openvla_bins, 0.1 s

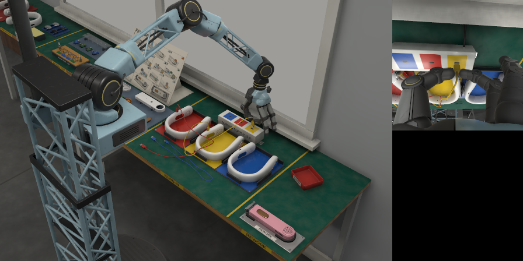R 273 -45 2303, -9 86 51, 71 41 -57, 8, tips 0 -18 158, 30 100 174, 0 13 161, -30 100 174. Base. Camera 1489, 0 -78 -62

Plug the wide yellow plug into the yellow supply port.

128 129 128 128 128 128 0 128 128 128 128 128 128 128 128 128 128 128 128 128 128 128
